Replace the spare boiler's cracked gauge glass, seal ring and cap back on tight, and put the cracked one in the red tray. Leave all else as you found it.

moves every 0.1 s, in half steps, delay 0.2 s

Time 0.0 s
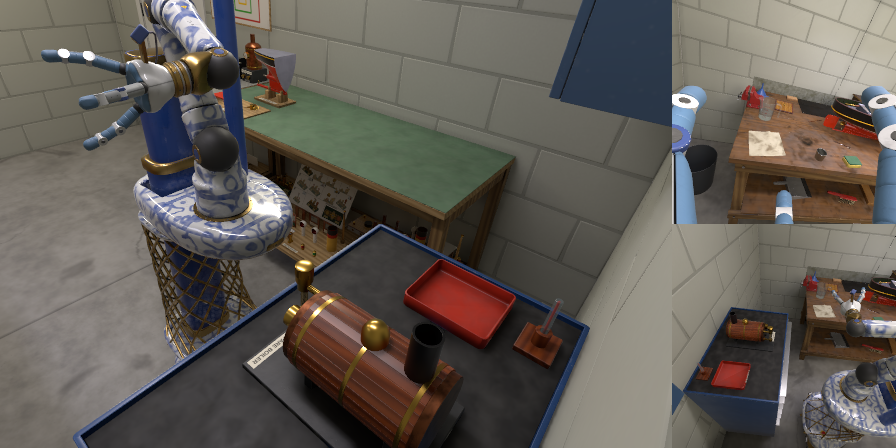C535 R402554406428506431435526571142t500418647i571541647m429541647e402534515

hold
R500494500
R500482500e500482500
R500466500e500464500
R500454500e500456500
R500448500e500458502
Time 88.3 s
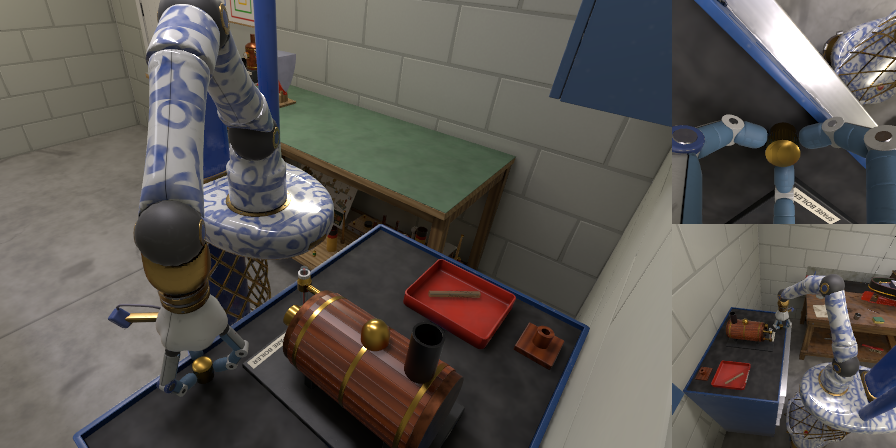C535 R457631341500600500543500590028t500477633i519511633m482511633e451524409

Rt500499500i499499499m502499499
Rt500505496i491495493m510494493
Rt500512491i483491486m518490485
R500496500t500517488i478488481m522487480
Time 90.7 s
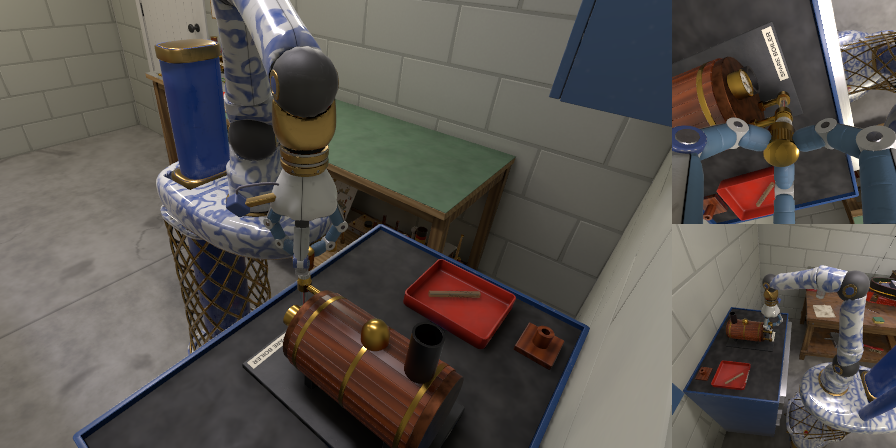C535 R493593363500600500501500600022t500479632i516508632m485509632e461509434

R499508502
R499510502
R499510502
R499508502
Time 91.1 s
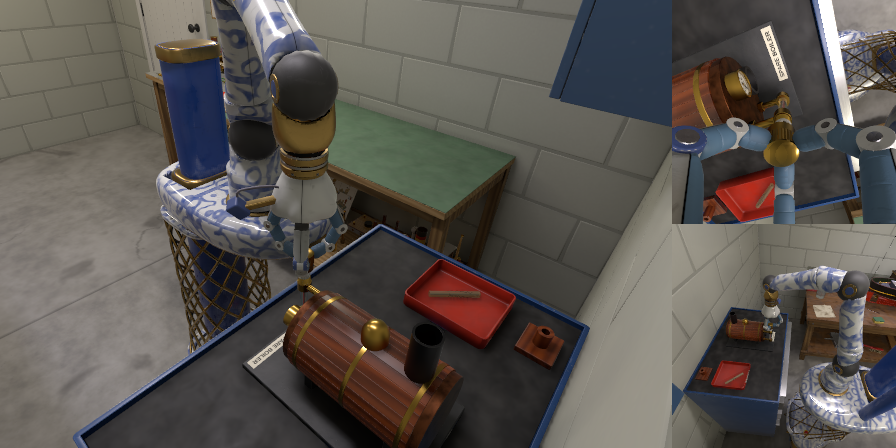C535 R493595363500600500501500600022t500479632i516508632m485509632e461509434

R499506502i478490483
R500504500
hold
hold
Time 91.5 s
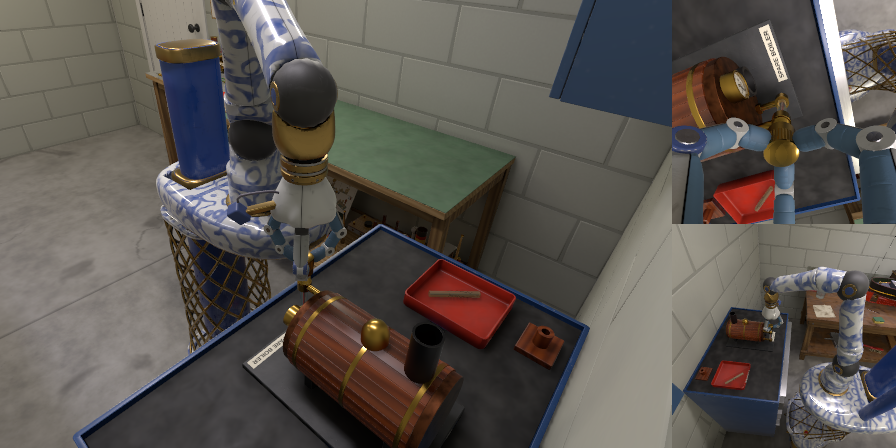C535 R493597363500600500501500600022t500479632i516508632m485509632e461509434

R500500500
R502500501
hold
R501500502
R499500502
R498500501
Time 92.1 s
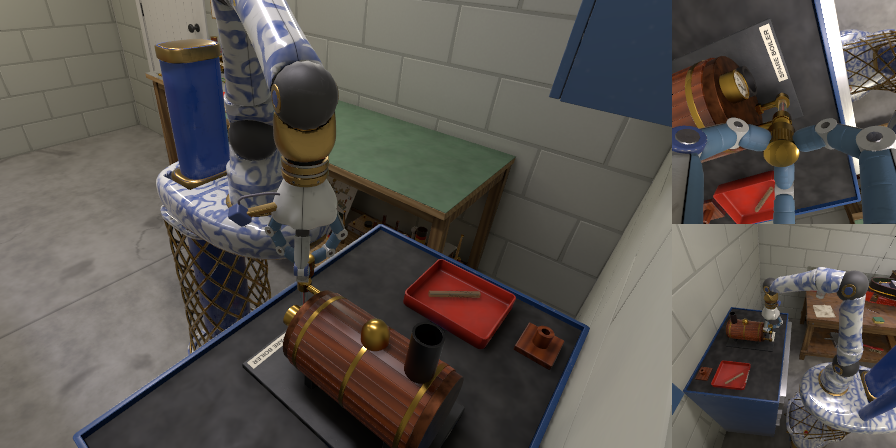C535 R494597363500600500501500600022t500479632i516508632m485509632e461509433

R498500499m521486481
R499500498
R501502498
R500504500
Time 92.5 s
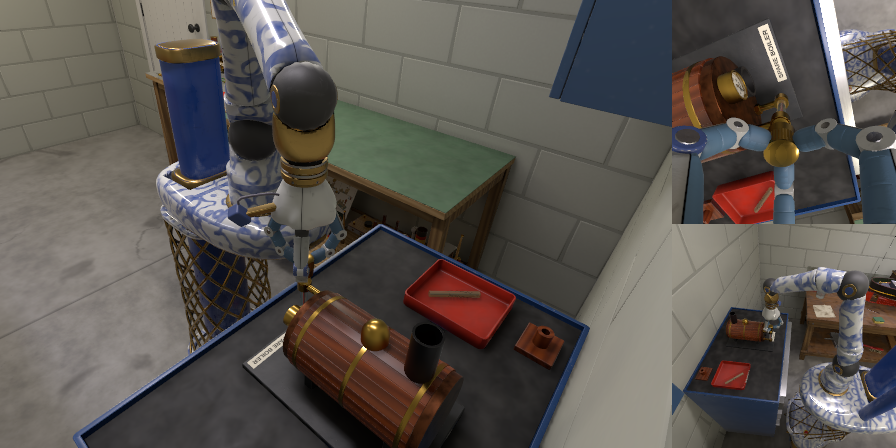C535 R493598363500600500501500600022t500479632i516508632m485509632e461509433

R502504501
R500506500
R500508500
R500506500
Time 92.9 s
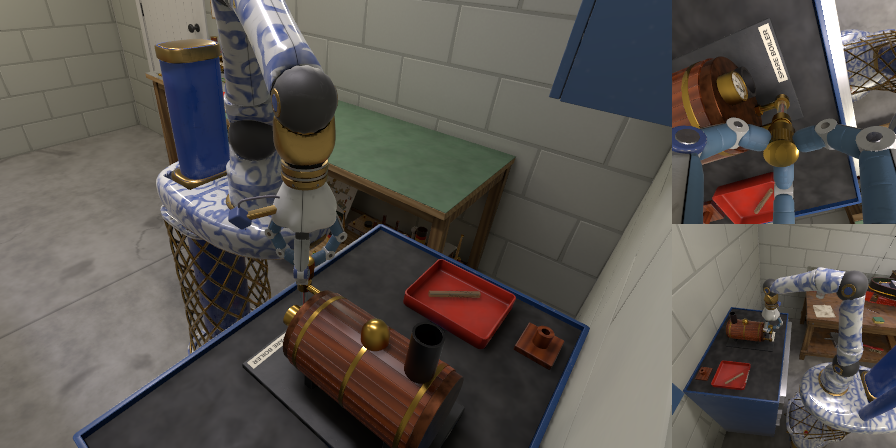C535 R494599363500600500501500600022t500479632i515508632m484509632e461509433

hold
R500498500
hold
hold
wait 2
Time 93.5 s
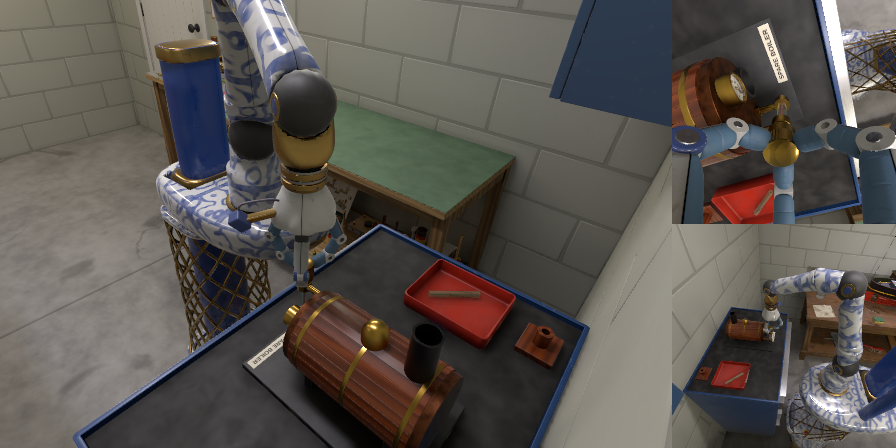C535 R493599363500600500501500600022t500479632i515508632m484509632e461509433

hold
R502500501498510499500
R502500501498524501500
R502502501499548502500
R502502501500576500500
R502502499500594500500
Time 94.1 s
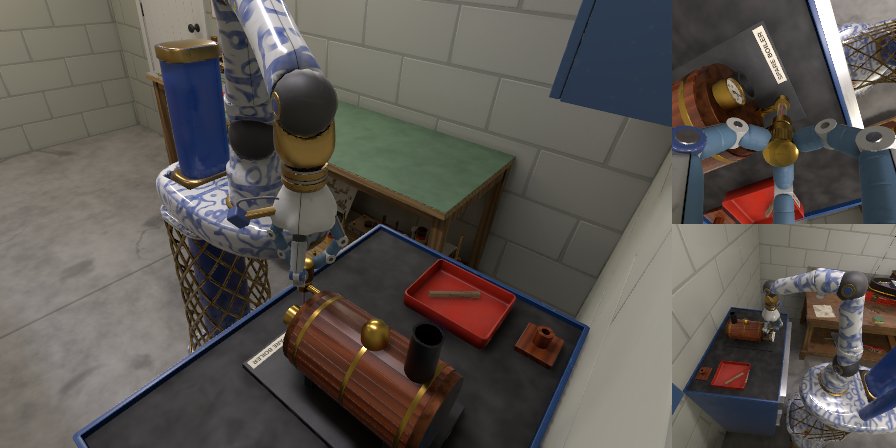C535 R494599363500600500515500599022t500479632i516508632m484509632e462509433

R502500499500600500500
R502500499500602500500
R502502499500602500500
R501502498500600500500
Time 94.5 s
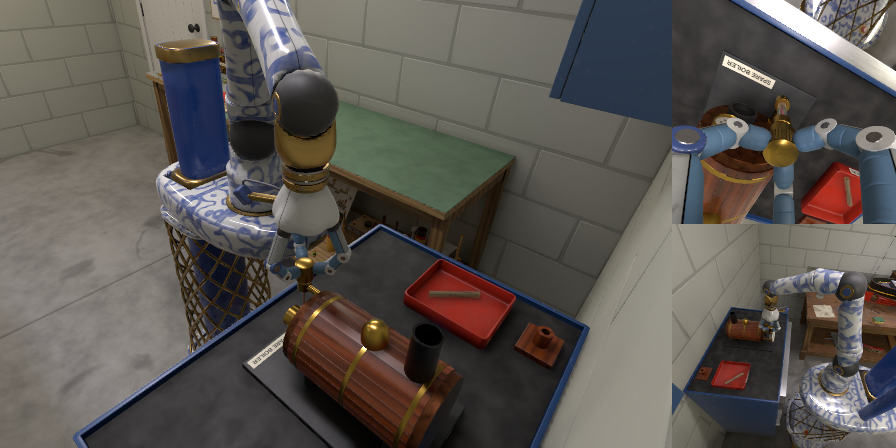C535 R494600363500600500582500557022t500479632i515508632m484509632e464509434

R501500498502600501500
R501500498502602501500
R501502498499600502500
R498502499499600502500
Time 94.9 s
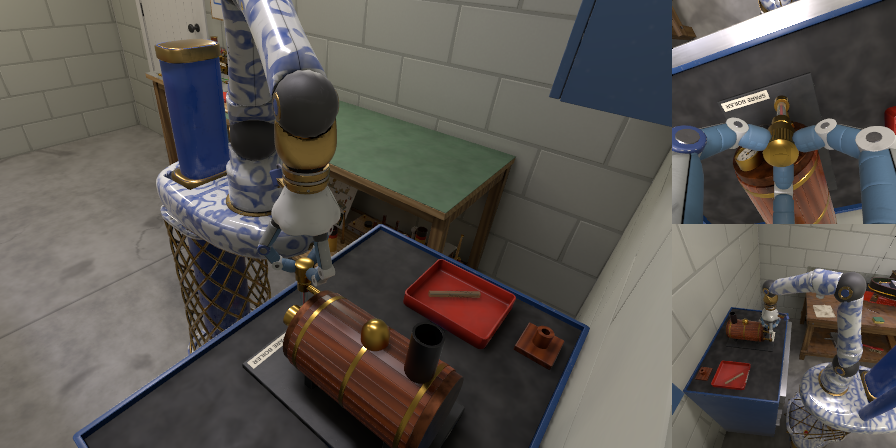C535 R494600362500600500599500484022t500479632i515508632m484509632e466509434

R498502499502602501500t500516489i479491484
R498502499502602501500
R498502499500602500500
R498502499500600500500
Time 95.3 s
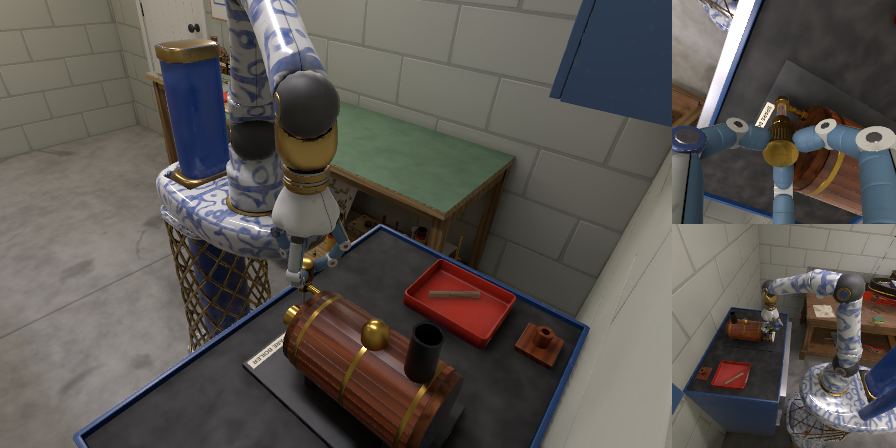C535 R494600362500600500567500426022t500479632i515508632m484509632e467509434

R498500499502600501500
R498502501502600501500
R498502501500602500500
R498502501500602500500
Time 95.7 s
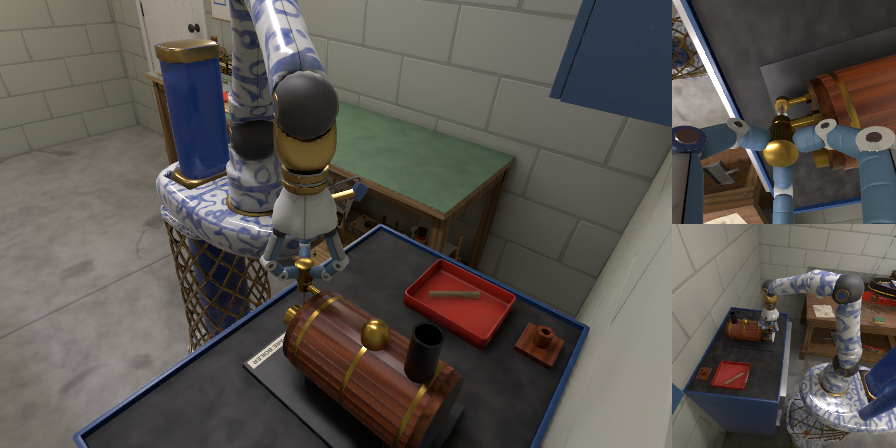C535 R494600362500600500487500401022t500479632i515508632m484509632e469509435

R499502502500600500500
R499502502500600500500
R499502502501600498500
R499500504501600498500
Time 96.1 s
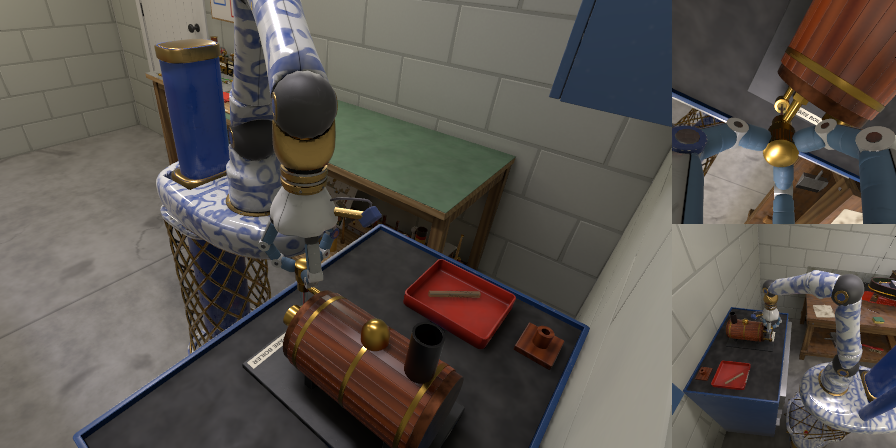C535 R493600362499600499421499439022t500479632i515508632m484509632e471509435

R499502504500602500500
R501502502500600500500
R501502502500600500500
R501500502500602500500
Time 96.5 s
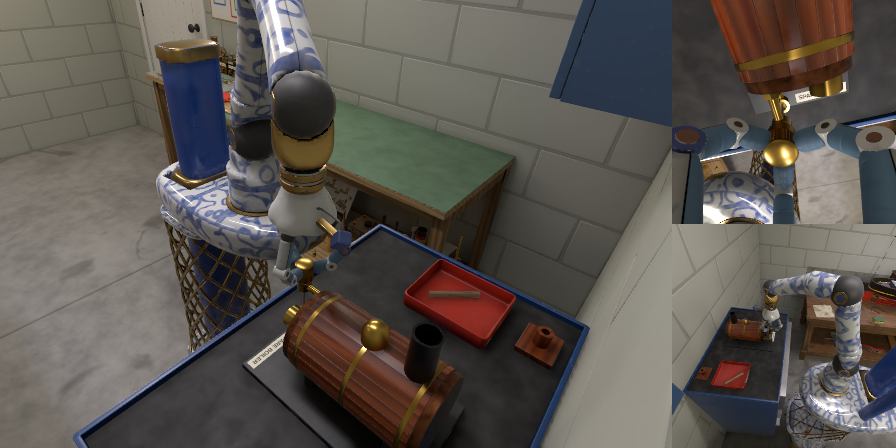C535 R493600362500600500400500501022t500479632i515508632m484509632e472509436

R501500502501600498500
R501502502501578498500
R502500501500538500500
hold
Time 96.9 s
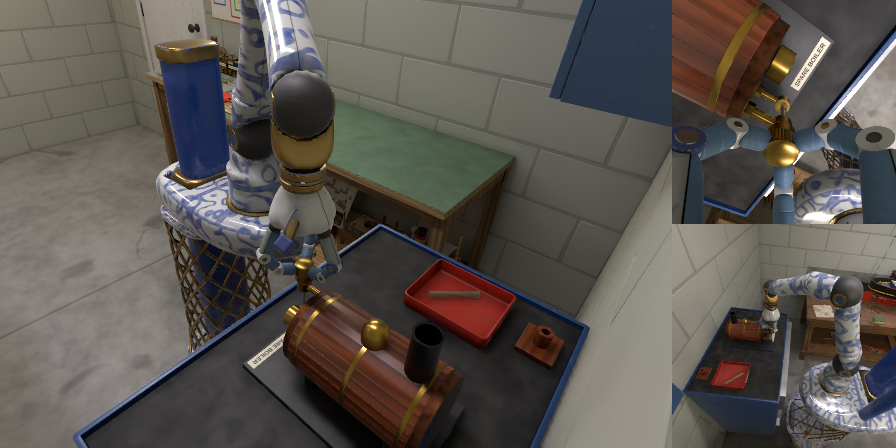C535 R493600363500600500427500569022t500479632i515508632m484509632e474509437

hold
R500498500
R502496501
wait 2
R500498500
R500498500500500500500
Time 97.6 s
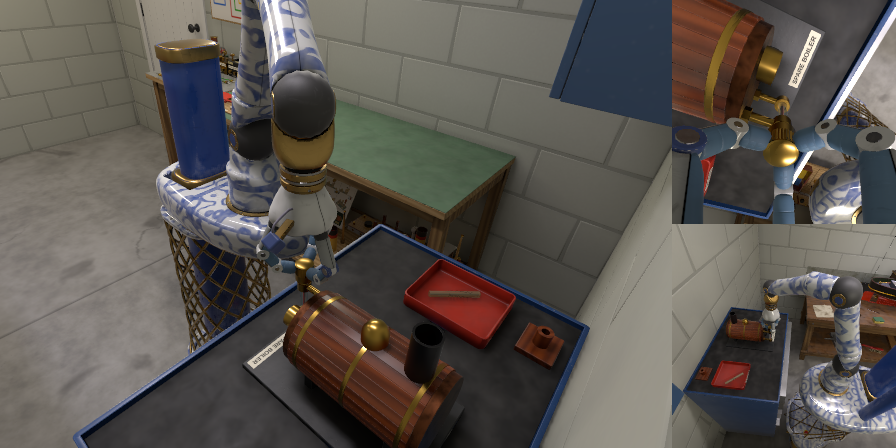C535 R493600363500600500434500575021t500479632i515508632m484509632e475509437

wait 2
Rt500510494i487494492m514492490
R502496501498498499500t500502499i497499499m503498499
R502496501498490499500t500499500i501500500m499500500
R502498501500474500500t500498500i501501500m499501500
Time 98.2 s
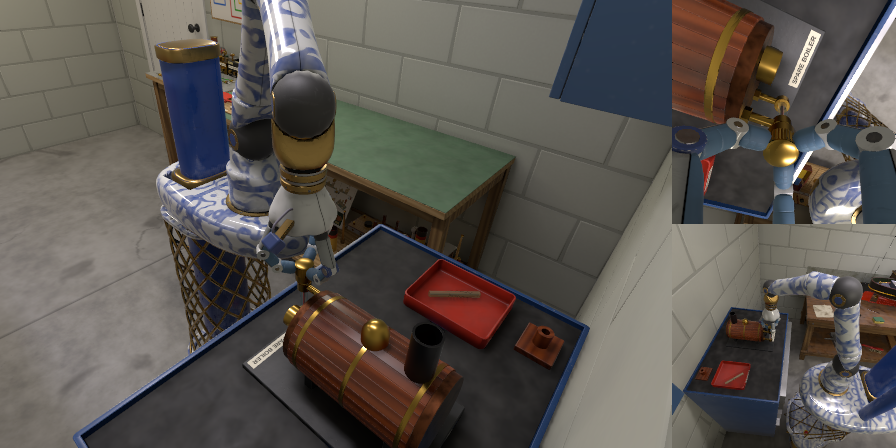C535 R493600363500600500434500575022t500479632i515509632m484509633e475509437

R500500500500440500500t500498499i502501499m498501499
R500500500500408500500t500498499m498501499
R500500500501394498500t500495500i505502500m495503500
R500500500501390498500t500497500i506502500m495503500
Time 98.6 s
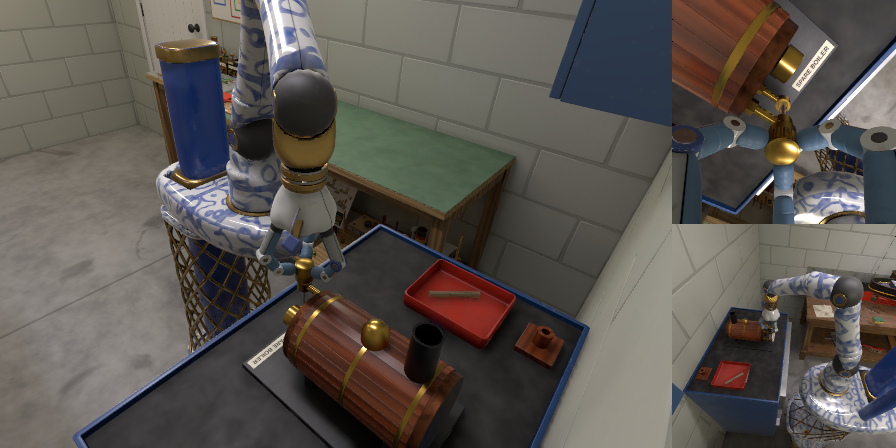C535 R493599363499600500408499540027t500476632i518511632m482510632e474509437

R500500500500390500500t500499501i505502500
R498500499498392499500i502501500
R498500499500390500500
R500500500500390500500i499500500
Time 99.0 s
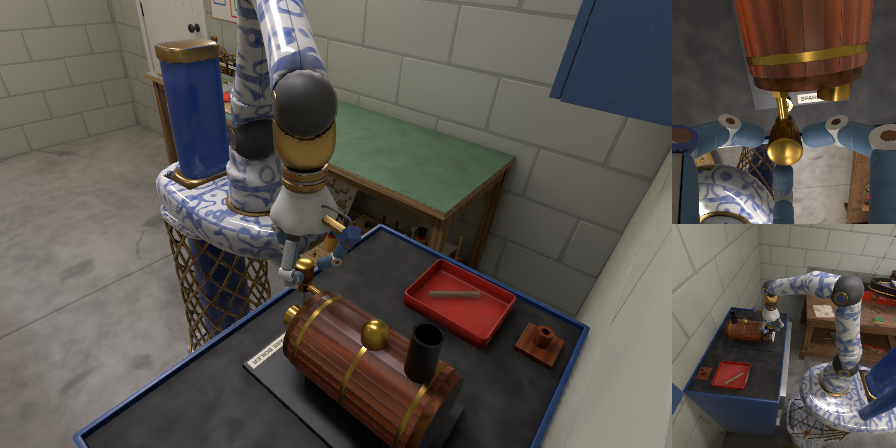C535 R493600363500600500409500459036t500474633i523513632m478512632e472509436

R502500501501390498500
R500500500501390498500
R498500499500392500500
R500500500500390500500
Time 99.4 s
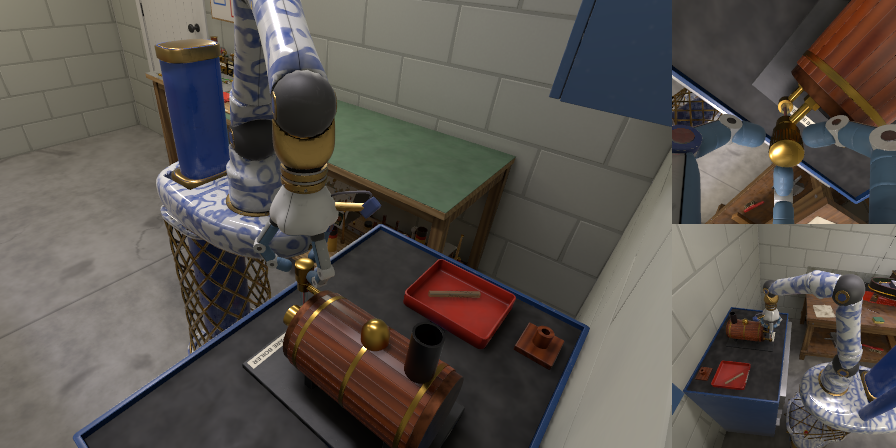C535 R493600363500600500460500408036t500474633i522513632m477512632e470509436

R500500500500390500500
R500500500500392500500
R500500500500392500500
R500498500500390500500
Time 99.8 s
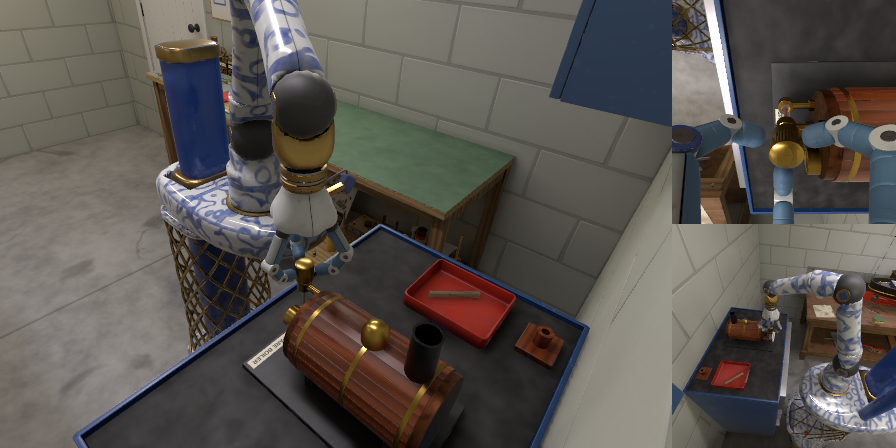C535 R493600363500600500551500414036t500474633i522513632m477513632e469509435

R500498500500390500500
R500500500500390500500
R500500500501392498500
R500500500501390498500
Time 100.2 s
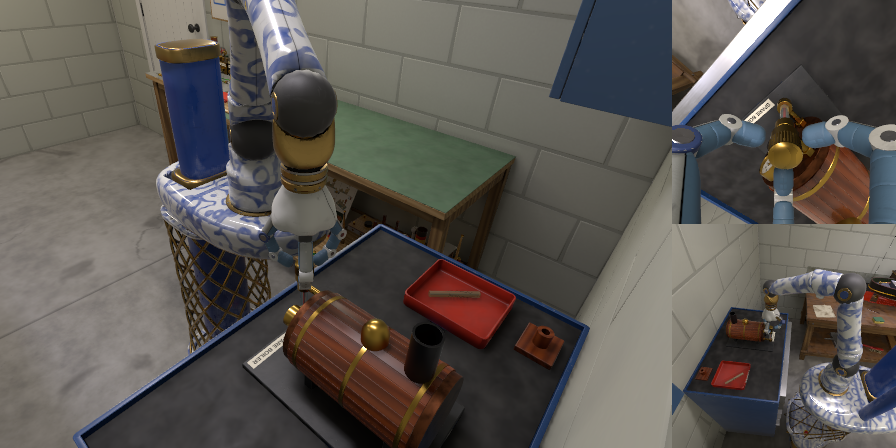C535 R493600363500600500598500480036t500474633i522513632m477513632e467509435

R500500500500390500500
R500500500498390499500
R500500500498390499500
R498500501500392500500
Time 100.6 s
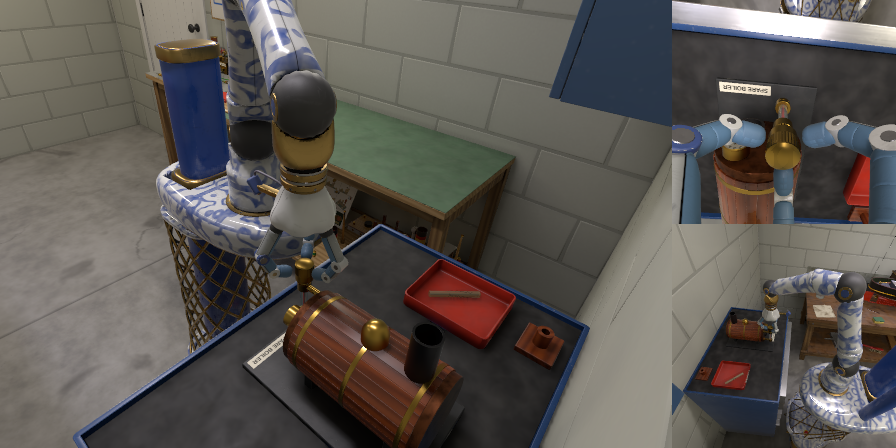C535 R493600363500600500586500552036t500474633i522513632m477513632e466509434

R500500500500392500500
R500498500500398500500
R500498500500436500500
R500500500500480500500
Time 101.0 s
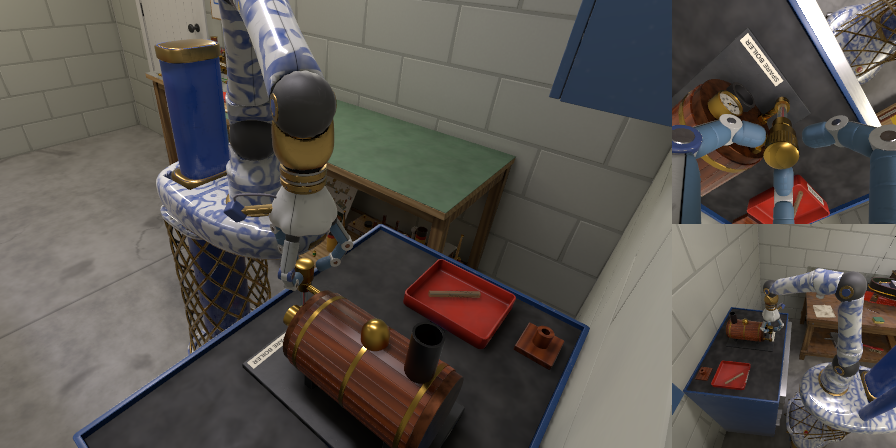C535 R493600363500600500511500599036t500474633i522513632m477513632e464509433

hold
R500500500500500500500
hold
Rt500503500i498499500m503499500
Rt500505500i496498500m504498500
Rt500505500m504498500
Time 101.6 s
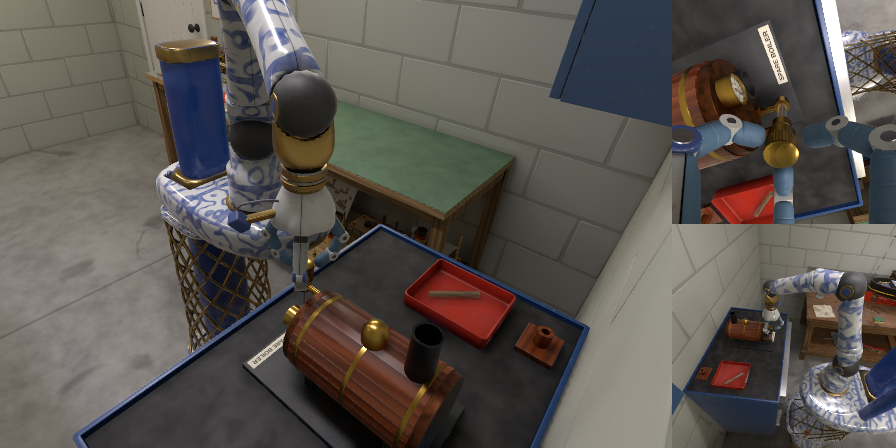C535 R493600363500600500501500600036t500474633i522513632m477512632e464509433

R502500499t500504500i496498500m504498500
Rt500499500i496498500m504498500
R501500498500502500500i496498500m504498500
R500500500500504500500t500499499i500499500m501500500
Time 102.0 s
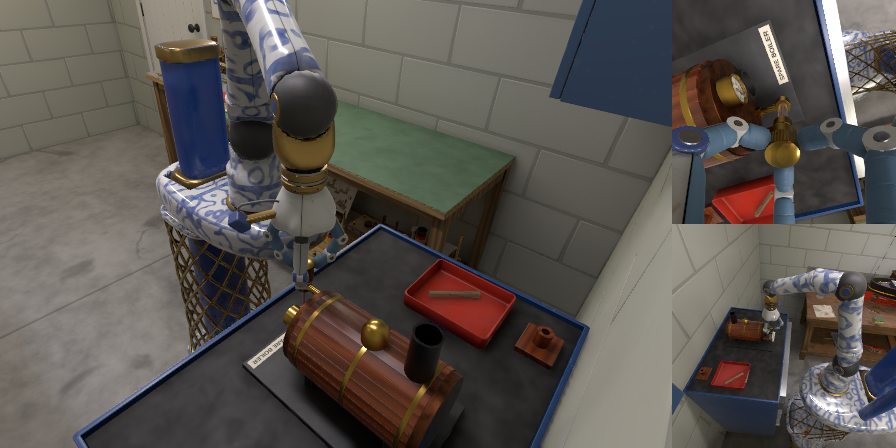C535 R493600363500600500502500600026t500479633i518511632m482510633e464509433

R500500500500508500500t500504498i496497497m505497497
R500500500500518500500t500508496i491495494m509495493
R500500500500554500500t500510495i488493491m512493491
R501498498500592500500
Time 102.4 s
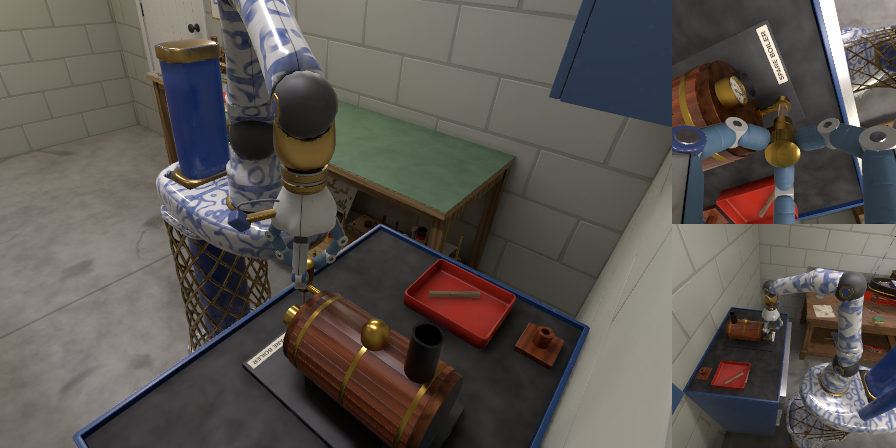C535 R493600363500600500507500600023t500479632i517509632m484510632e464509433

R498498499500608500500t500507496i489494493
R498498499500610500500t500507496
R498498499500610500500m511492492
R498498499500610500500
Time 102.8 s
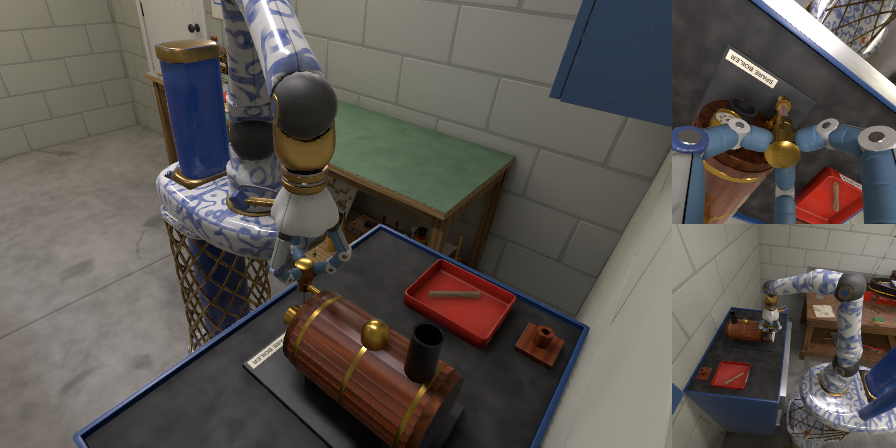C535 R494600363500600500575500566022t500481632i516509632m484510632e466509434

R498498499502610501500
R498498499502610501500
R498498501499610502500
R498498501499610502500
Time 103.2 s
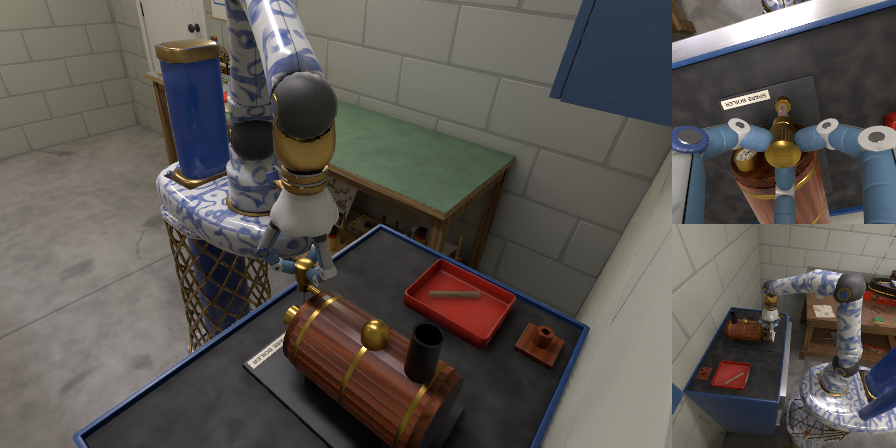C535 R494600362500600500600500498022t500481632i516509632m485510632e467509434

R498498501502612501500
R498498501500610500500
R498498501500610500500e499500502
R499498504500610500500i488495492
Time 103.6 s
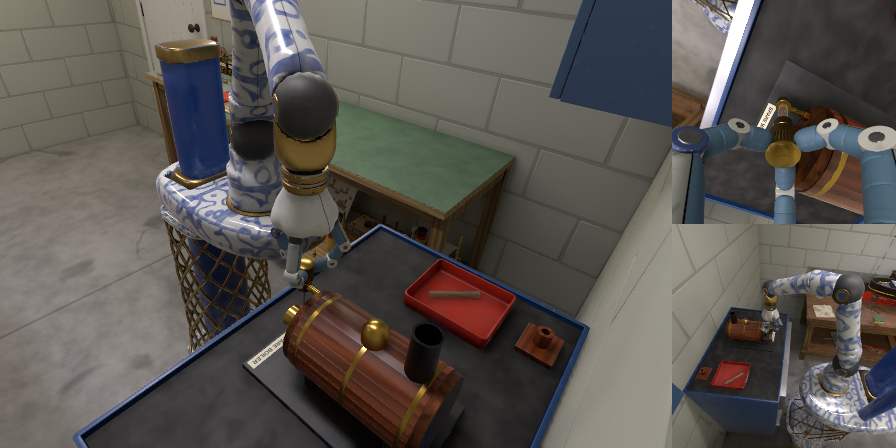C535 R494600362500600500565500424022t500481632i516509632m485510632e469509435

R499498502500610500500
R499498502500610500500
R499498502500612500500
R499498502500610500500
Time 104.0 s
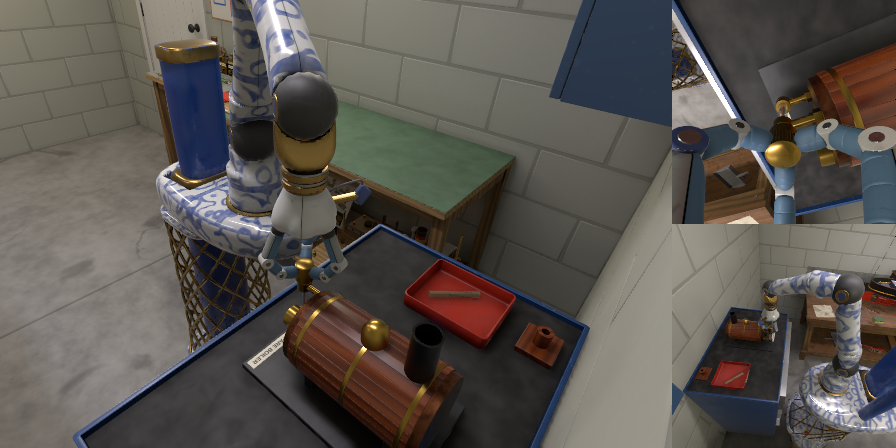C535 R493600362500600500476499403022t500481632i516509632m484510632e470509435

R499498502501608498500
R501498502501610498500
R501498502500610500500
R501498502500610500500
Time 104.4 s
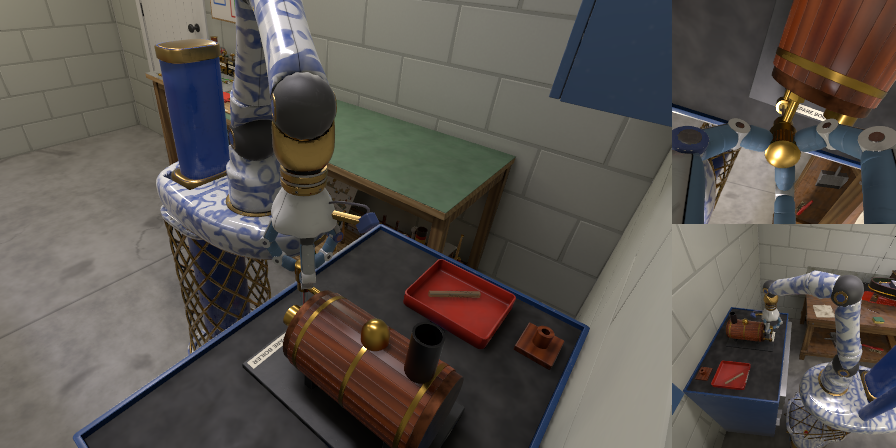C535 R493600362500600500411500454022t500481632i516509632m484510632e472509436

R501498502500610500500
R502498501502610501500
R502498501502610501500
R502498501500602500500
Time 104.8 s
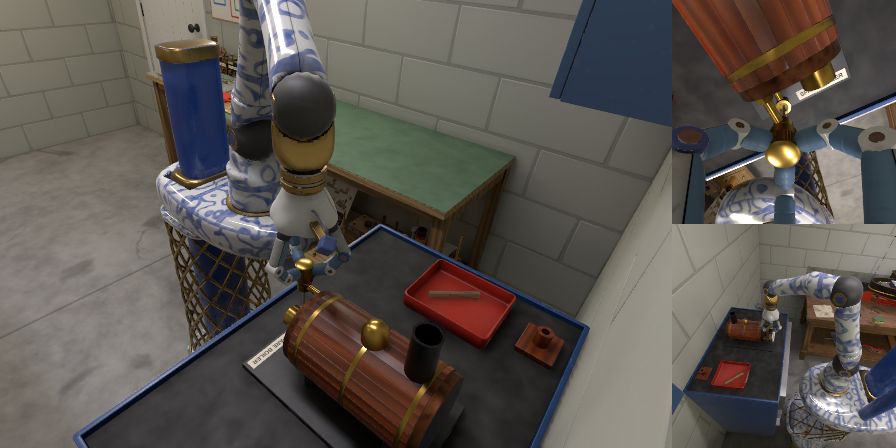C535 R493600363500600500403500525022t500481632i516509632m484510632e473509437

R502498501498564499500
R502498501500522500500
hold
hold
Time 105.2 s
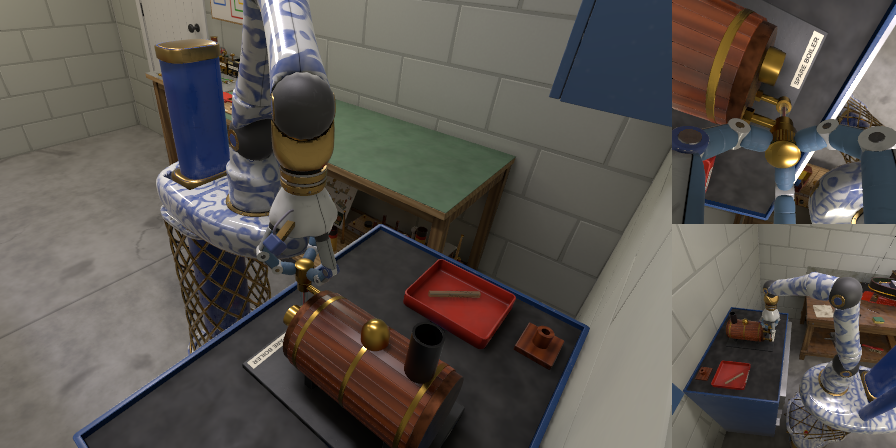C535 R493600363500600500434500576022t500481632i516509632m484510632e475510437

Rt500504498i494497497m506496497
R500498500500496500500t500499500i499500500m501500500
R500498500500488500500i501500500m499500500
R500498500500474500500t500498500i501501500m498501500
R502500501498440499500t500498499i502501499m498501499
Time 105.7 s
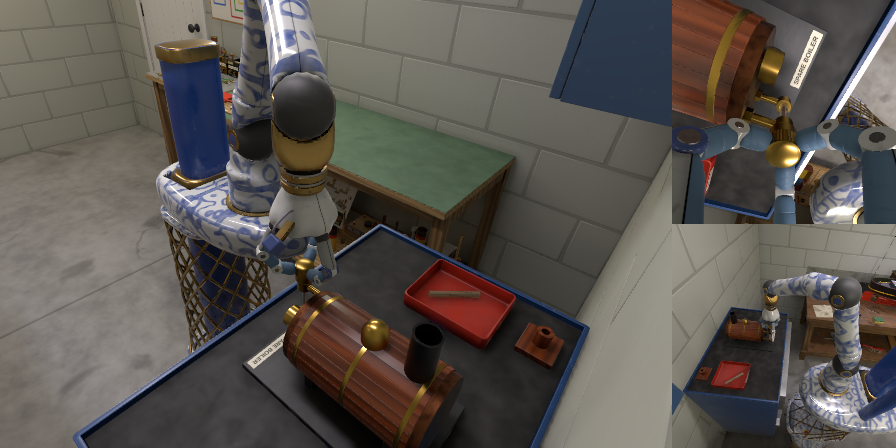C535 R493600363500600500433500575023t500480632i517510632m484510633e475510437

R502500501498408499500t500497499i502501499m498502499
R500500500500394500500t500496500i504502500m496502500
R498500499500390500500t500497501
R498500499500390500500m497501501
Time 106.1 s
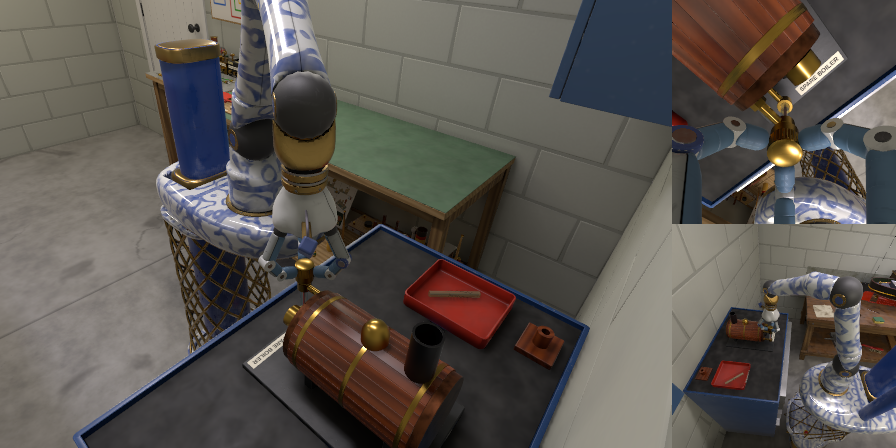C535 R494600363500600500402500521030t500476631i520512632m481512632e474510437

R500500500500392500500
R500500500500392500500
R500498500500390500500
R500498500501390498500
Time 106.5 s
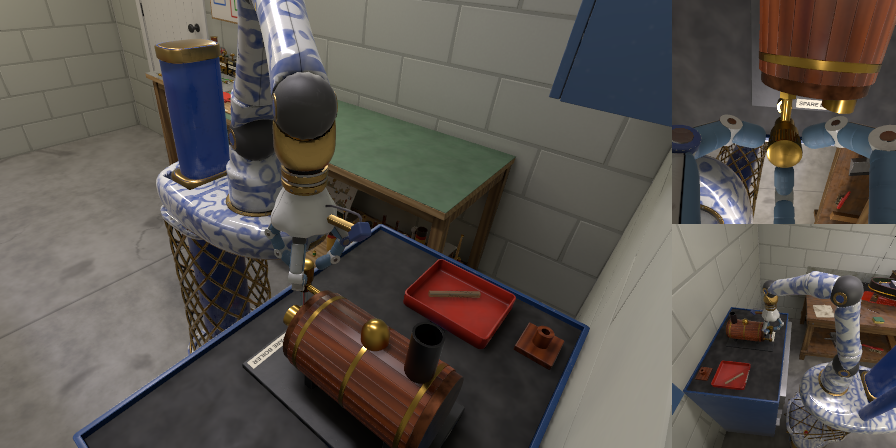C535 R493600363500600500419500441035t500474632i522513632m478513633e472509436

R500500500501390498500
R500500500500390500500
R500500500500390500500
R500500500500390500500
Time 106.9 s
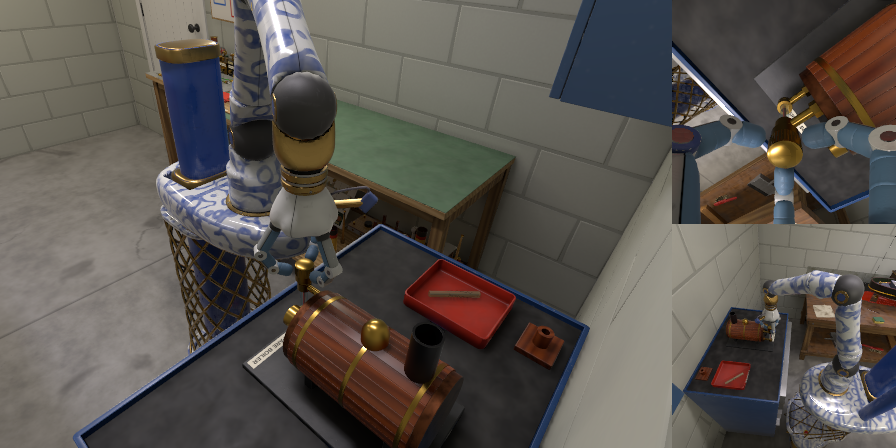C535 R493600363500600500480500402035t500474632i522513632m478513633e471509435

R500500500500390500500
R500498500500390500500
R500498500501390498500
R500500500501392498500
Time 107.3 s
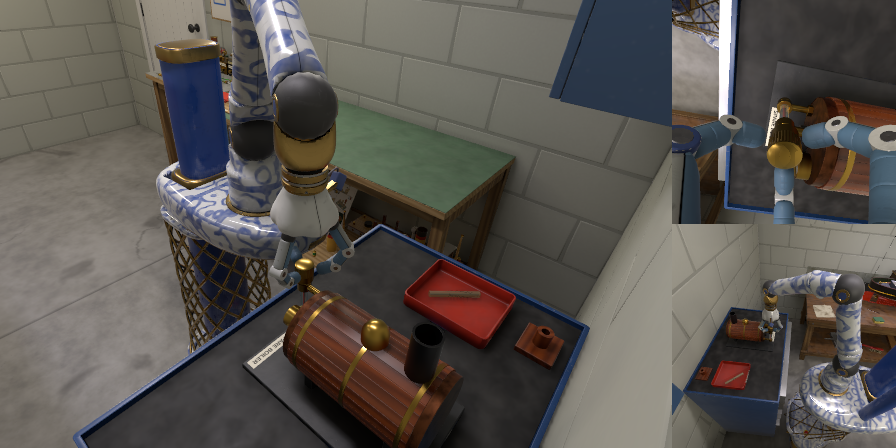C535 R493600363500600500568500427035t500474632i522513632m478513633e469509435

R500500500500390500500
R500500500500390500500
R500500500500392500500
R500500500498390499500
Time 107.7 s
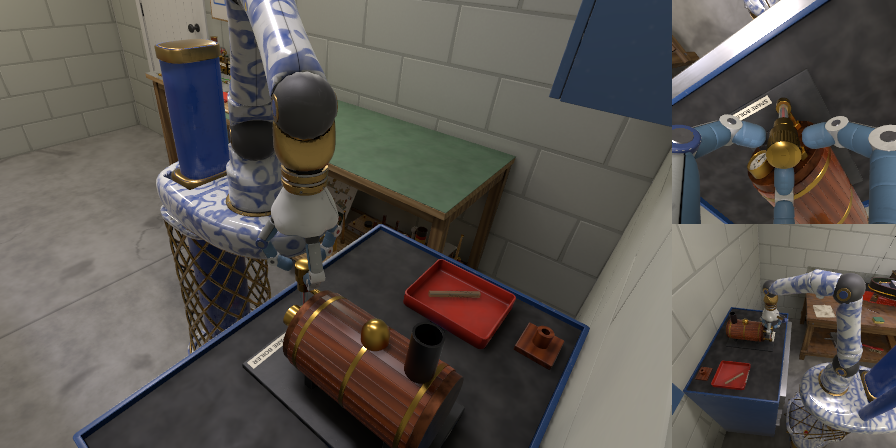C535 R494600363500600500600500501035t500474632i522513632m478513633e467509434

R500500500498390499500
R500500500500390500500e485500494
R500500500500390500500
R498500499501392498500
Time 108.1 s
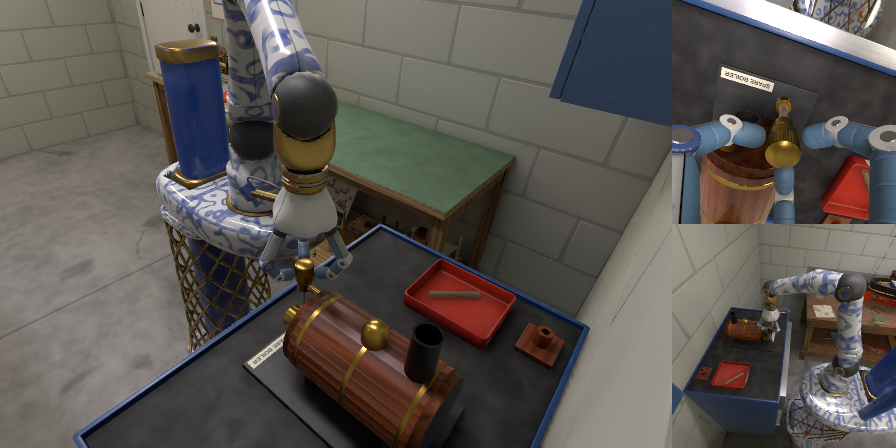C535 R494600363500600500573500568035t500474632i522513632m478513633e466509434

R500500500500398500500
R500498500500436500500
R500498500500478500500
hold
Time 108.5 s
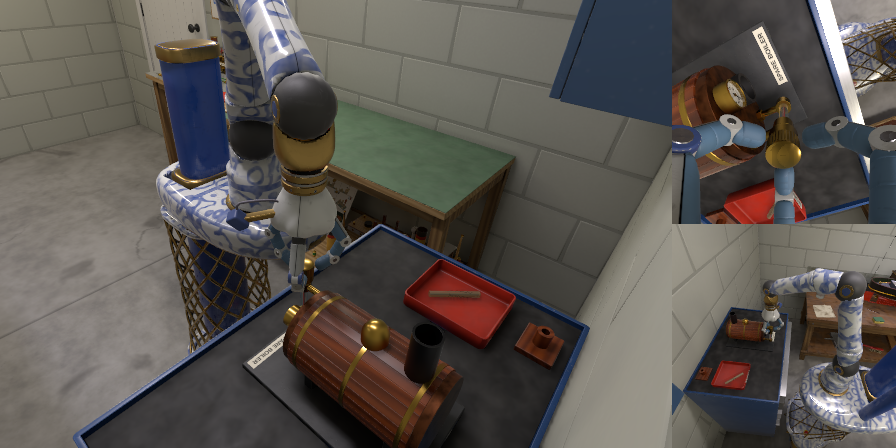C535 R494600363500600500506500600035t500474632i522513632m478513633e463509433

hold
Rt500506500i496497500m504497500
hold
Rt500505500m505497500
Rt500503500i496498500m505498500
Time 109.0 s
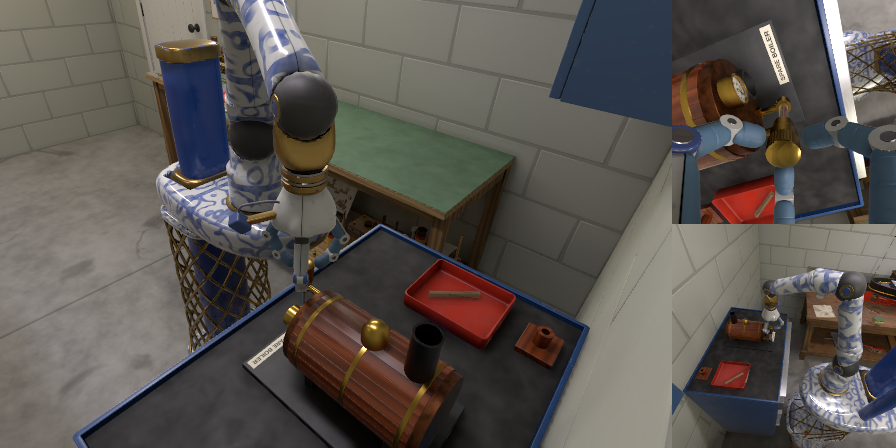C535 R493600363500600500501500600031t500477633i520512632m480512633e463509433

R500500500500502500500t500498500i496498500m505498500
R500500500500504500500t500499500i499500500m501499499
R500500500500508500500t500503498i495497497m505497496
R500500500500518500500t500507495i491495493m510494492
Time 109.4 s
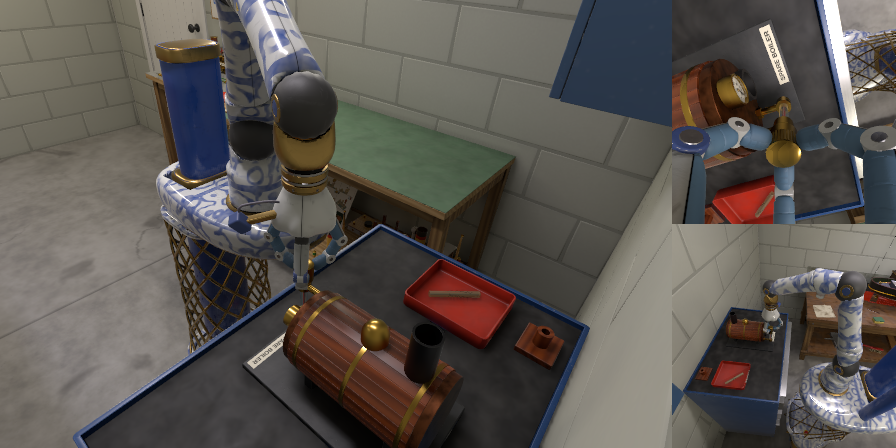C535 R493600363500600500502500600024t500479633i517510633m483510634e463509433

R500500500500554500500t500509495i488493492m513493491
R500500500500592500500
R498498499500608500500t500507496i489495493
R498498499500608500500
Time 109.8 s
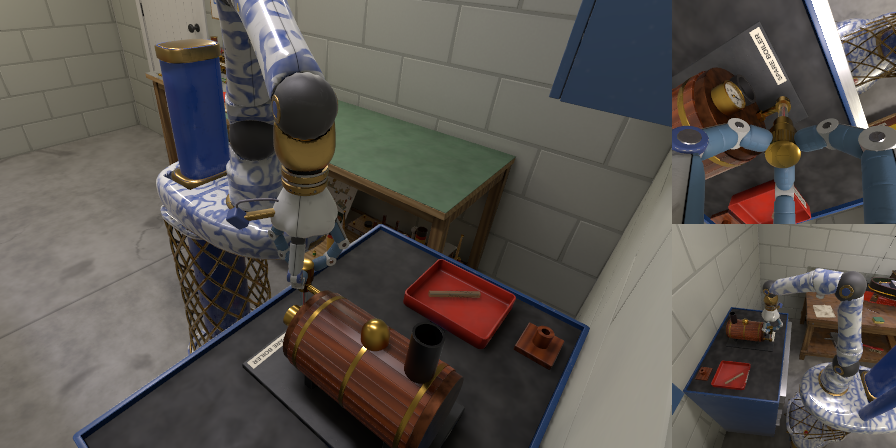C535 R494600363500600500523500597022t500480631i516509631m484510632e464509433

R498498499500610500500m511492492
R498498499502612501500
R498498499502610501500
R498498501499610502500
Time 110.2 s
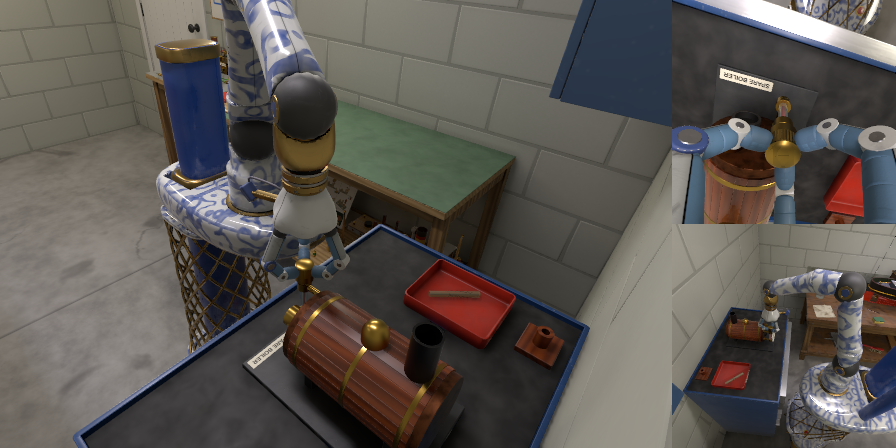C535 R494600363500600500587500548022t500481632i516509631m484510632e465509434

R498498501499610502500
R498498501502610501500
R498498501502610501500
R498498501500610500500
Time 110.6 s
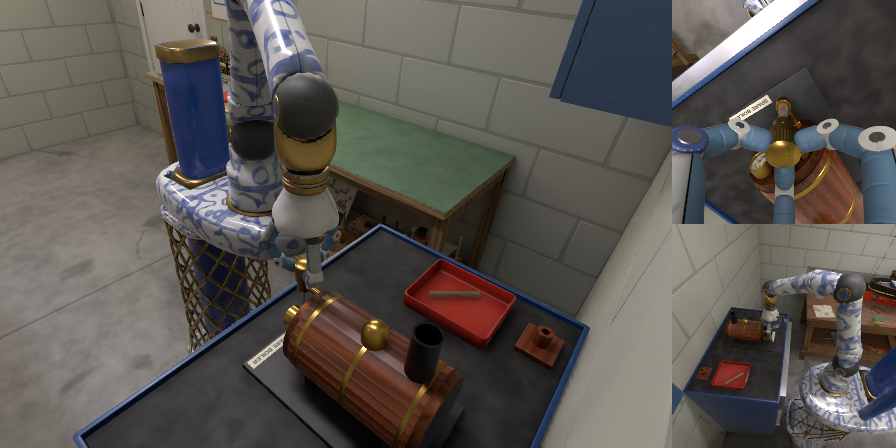C535 R494600362500600500590500457022t500481632i516509632m484510632e468509434

R499498502500612500500
R499498502500612500500
R499498502500610500500
R499498504500610500500
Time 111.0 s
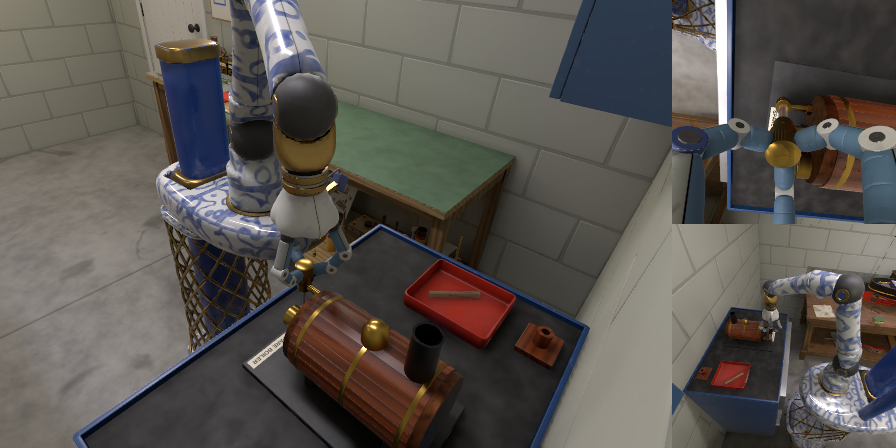C535 R494600362500600500528500404022t500481632i516509632m484510632e470509435

R499498502502610501500
R499498502502610501500
R501498502500610500500
R501498502500610500500
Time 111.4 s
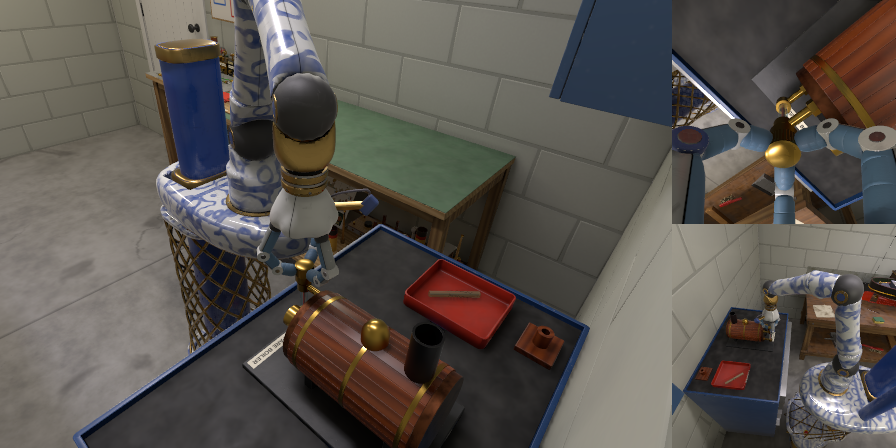C535 R493600362500600500456500410022t500481632i516509632m484510632e471509435

R501498502500610500500
R501498502500610500500
R501498502500610500500
R502498501500610500500
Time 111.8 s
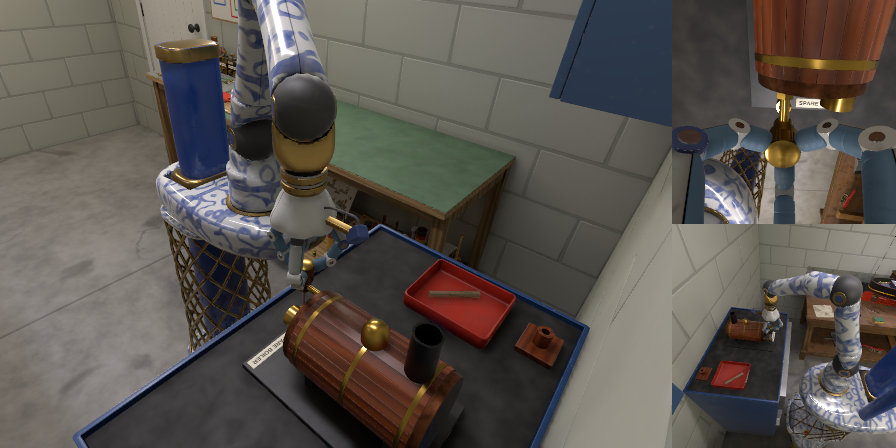C535 R493600362500600500401500483022t500481632i516509632m484510632e474509436

R502498501500610500500i488496493
R502498501500604500500e502500501
R502498501500564500500
hold
